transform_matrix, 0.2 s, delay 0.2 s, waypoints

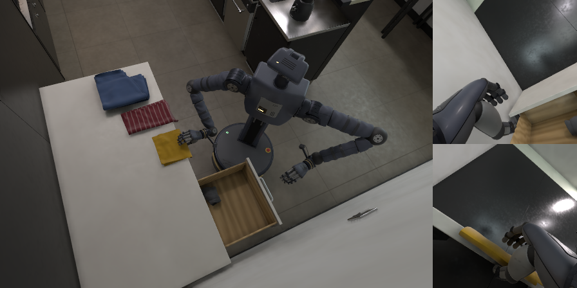R 403 -390 780, 71 -59 -38, 29 -24 93, 51, tips 15 15 124, 21 81 126, 4 82 125, -13 81 122, -27 82 109. L 401 229 941, 63 -48 -61, -55 29 -79, 45, tips 15 -17 124, 21 -77 125, 4 -77 125, -13 -77 122, -27 -79 109. Base. Camera 994 -86 2252, -42 -7 -90, -39 91 11
right matrix: 0.636 0.292 0.715 0.403 0.772 -0.236 -0.590 -0.390 -0.004 0.927 -0.375 0.780; gripper: 0.051; thumb: 0.015 0.015 0.124; index: 0.021 0.081 0.126; middle: 0.004 0.082 0.125; ring: -0.013 0.081 0.122; little: -0.027 0.082 0.109
left matrix: -0.556 -0.548 0.625 0.401 -0.827 0.289 -0.482 0.229 0.083 -0.785 -0.614 0.941; gripper: 0.045; thumb: 0.015 -0.017 0.124; index: 0.021 -0.077 0.125; middle: 0.004 -0.077 0.125; ring: -0.013 -0.077 0.122; little: -0.027 -0.079 0.109
base: 0.000 0.000 0.000

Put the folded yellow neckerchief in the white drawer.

right matrix: 0.635 0.292 0.715 0.402 0.772 -0.236 -0.590 -0.389 -0.004 0.927 -0.375 0.783; gripper: 0.039; thumb: 0.015 0.028 0.122; index: 0.021 0.074 0.125; middle: 0.004 0.077 0.125; ring: -0.013 0.075 0.122; little: -0.027 0.077 0.109
left matrix: -0.556 -0.547 0.625 0.401 -0.826 0.284 -0.487 0.229 0.089 -0.787 -0.610 0.941; middle: 0.004 -0.076 0.125; little: -0.027 -0.078 0.109
